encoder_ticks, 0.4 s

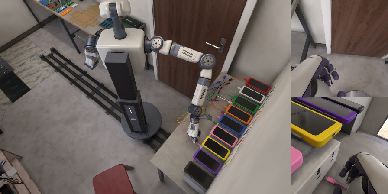R joints 131 105 87 89 -30 -18 -28, -388 -534 829, -15 -36 -92, -92 40 0, 12, tips 17 28 107, 17 66 108, 7 44 74, -10 40 66, -22 39 59. L joints 15 27 -27 126 52 -96 54, 365 63 946, -51 -44 -74, -86 21 46, 14, tips 17 -26 106, 17 -67 108, 7 -43 74, -10 -40 66, -21 -39 60. Torso joints 768. Base. Camera -869 -352 2104, 53 15 -84, 12 -99 -10
3543,3238,3039,3059,1712,1839,1729,12,17,28,107,17,66,108,7,44,74,-10,40,66,-22,39,59,2215,2356,1740,3484,2638,952,2666,14,17,-26,106,17,-67,108,7,-43,74,-10,-40,66,-21,-39,60,768,0,0,2048

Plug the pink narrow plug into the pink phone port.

3533,3299,3072,2958,1679,1898,1773,12,17,28,107,17,66,108,7,43,73,-10,40,66,-21,39,59,2215,2356,1740,3485,2638,952,2667,15,17,-26,107,17,-67,108,7,-43,75,-10,-40,66,-21,-39,59,768,0,0,2048
